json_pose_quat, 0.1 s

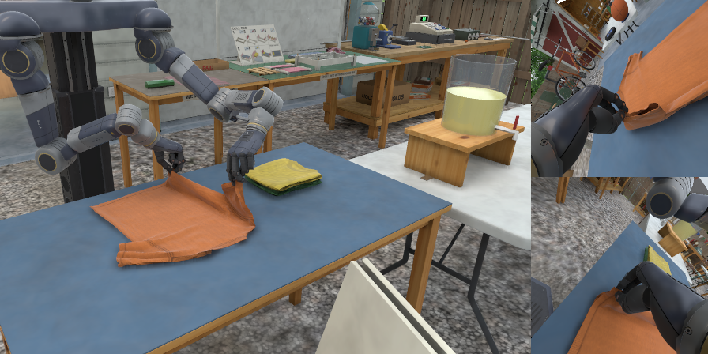R 309 105 57, 0 10 -100, 0 100 10, 0, tips 14 48 120, 17 58 125, 1 53 122, -10 43 56, -22 42 51. L 610 143 117, 19 -11 -98, -18 97 -14, 0, tips 19 -53 119, 28 -59 126, 5 -42 118, -10 -43 56, -22 -41 51. Base. Camera 1480 -600 639, -66 63 -41, 68 73 3
{"right": {"position": [0.309, 0.105, 0.057], "rotation": [0.002, -0.001, 0.999, 0.049], "gripper": 0.000, "thumb": [0.014, 0.048, 0.120], "index": [0.017, 0.058, 0.125], "middle": [0.001, 0.053, 0.122], "ring": [-0.010, 0.043, 0.056], "little": [-0.022, 0.042, 0.051]}, "left": {"position": [0.610, 0.143, 0.117], "rotation": [0.091, -0.099, 0.989, -0.063], "gripper": 0.000, "thumb": [0.019, -0.053, 0.119], "index": [0.028, -0.059, 0.126], "middle": [0.005, -0.042, 0.118], "ring": [-0.010, -0.043, 0.056], "little": [-0.022, -0.041, 0.051]}, "base": [0.000, 0.000, 0.000]}

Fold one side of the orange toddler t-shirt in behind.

{"right": {"position": [0.309, 0.090, 0.060], "rotation": [0.001, 0.000, 0.998, 0.067], "thumb": [0.021, 0.076, 0.103], "index": [0.020, 0.038, 0.116], "middle": [0.005, 0.041, 0.115], "ring": [-0.010, 0.044, 0.055], "little": [-0.021, 0.041, 0.052]}, "left": {"position": [0.611, 0.104, 0.122], "rotation": [0.106, -0.079, 0.990, -0.044], "thumb": [0.021, -0.078, 0.102], "index": [0.019, -0.036, 0.115], "middle": [0.005, -0.039, 0.115], "little": [-0.021, -0.041, 0.052]}}
